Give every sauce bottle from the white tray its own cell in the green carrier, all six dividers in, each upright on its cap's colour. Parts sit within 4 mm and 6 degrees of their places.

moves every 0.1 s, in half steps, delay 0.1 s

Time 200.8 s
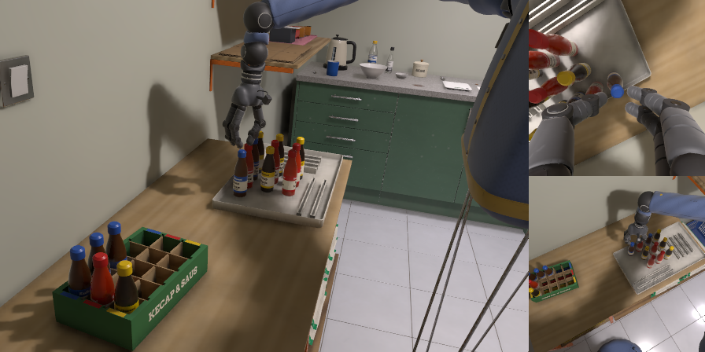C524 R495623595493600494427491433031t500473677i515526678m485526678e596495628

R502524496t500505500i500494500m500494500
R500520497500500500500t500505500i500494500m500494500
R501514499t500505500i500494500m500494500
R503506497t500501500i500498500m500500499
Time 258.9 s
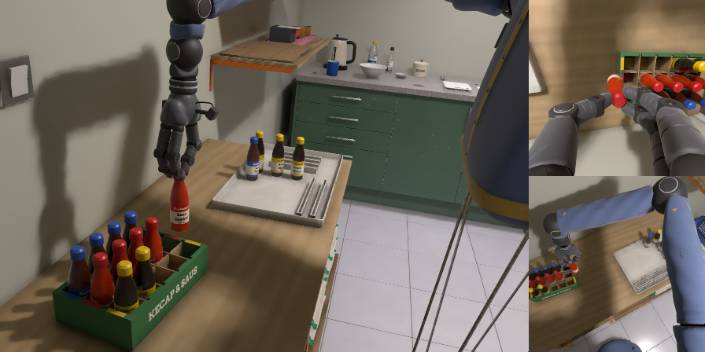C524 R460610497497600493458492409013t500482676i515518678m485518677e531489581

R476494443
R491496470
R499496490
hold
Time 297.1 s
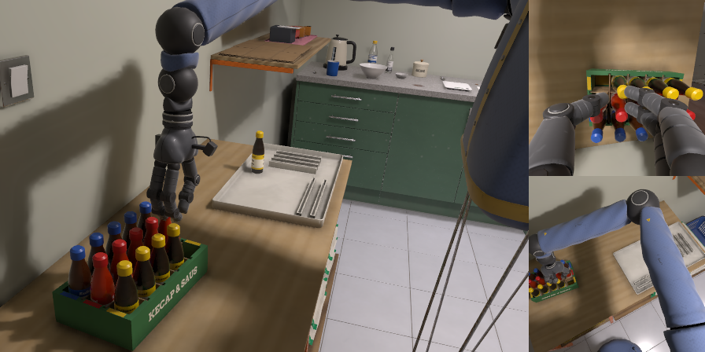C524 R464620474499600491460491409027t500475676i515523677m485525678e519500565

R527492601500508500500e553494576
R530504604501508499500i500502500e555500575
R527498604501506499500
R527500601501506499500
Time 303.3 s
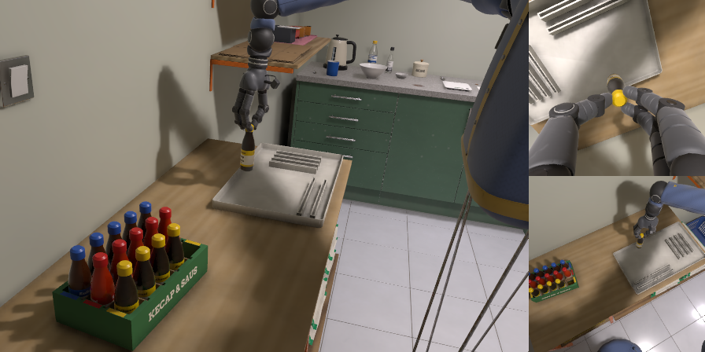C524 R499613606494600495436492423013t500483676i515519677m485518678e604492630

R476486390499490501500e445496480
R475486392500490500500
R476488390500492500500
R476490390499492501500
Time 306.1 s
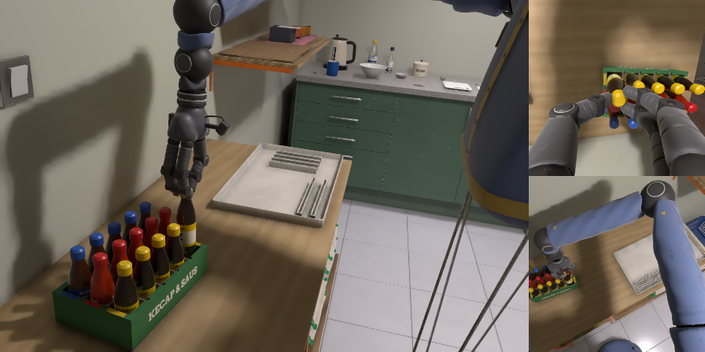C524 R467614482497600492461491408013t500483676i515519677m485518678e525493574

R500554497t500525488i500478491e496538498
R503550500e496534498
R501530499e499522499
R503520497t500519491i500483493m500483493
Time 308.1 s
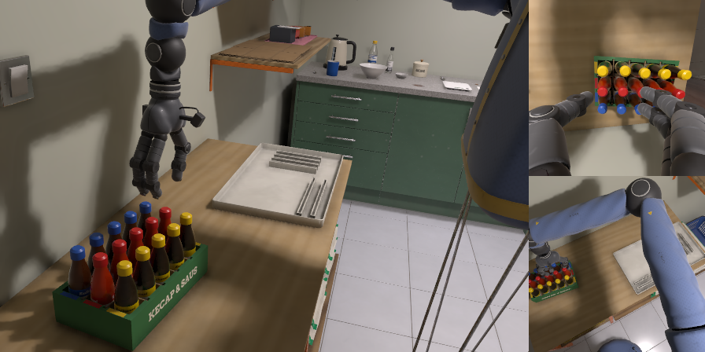C524 R454606476499600495461495408078t500449676i515549678m485549678e518484560

R440438469507500499500e474448417
R451448475e481442424
R464462482503500500500e487460443
R482480490
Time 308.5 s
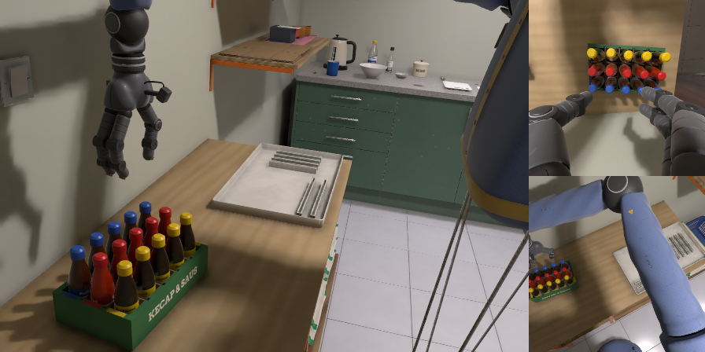C524 R440593471500600499461499408079t500448676i515550678m485550678e513471544

hold
R501498499
hold
hold
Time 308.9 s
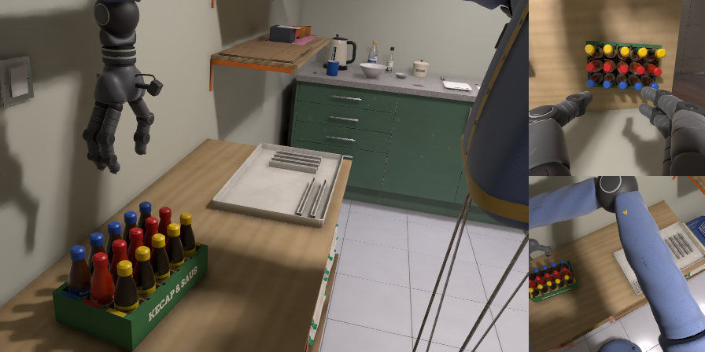C524 R438591470500600500461500408079t500448676i515550678m485550678e512469541

hold
hold
hold
hold
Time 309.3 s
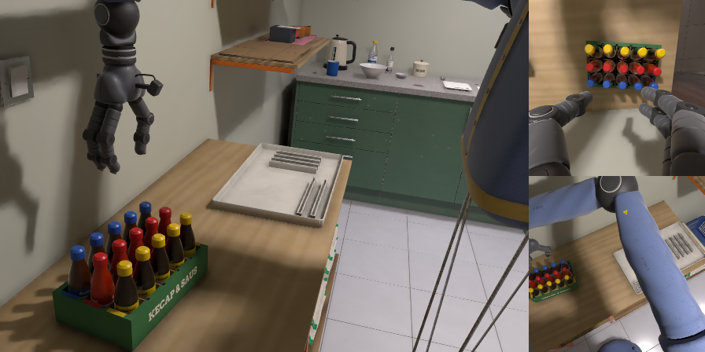C524 R438591470500600500461500408079t500448676i515550678m485550678e512469541

hold
hold
hold
hold
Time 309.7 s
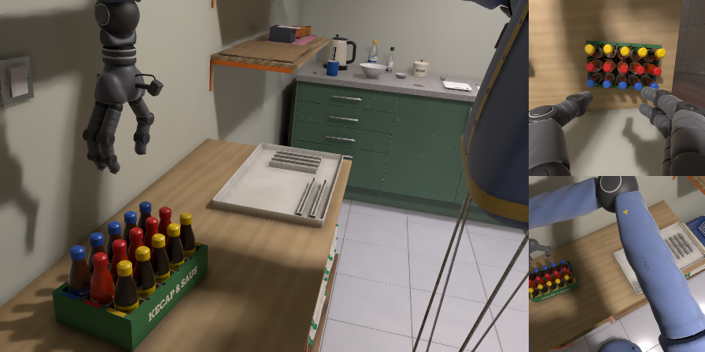C524 R438591470500600500461500408079t500448676i515550678m485550678e512469541

hold
hold
hold
hold
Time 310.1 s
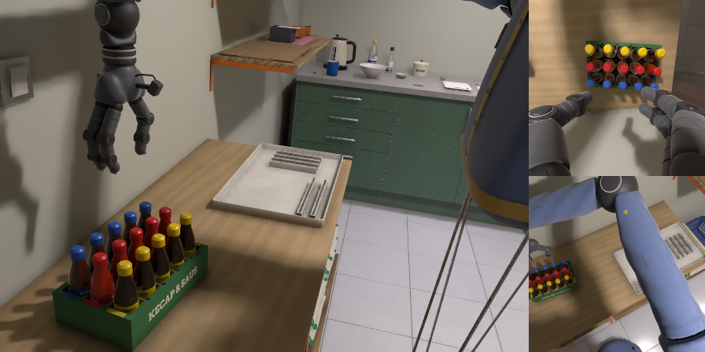C524 R438591470500600500461500408079t500448676i515550678m485550678e512469541

done
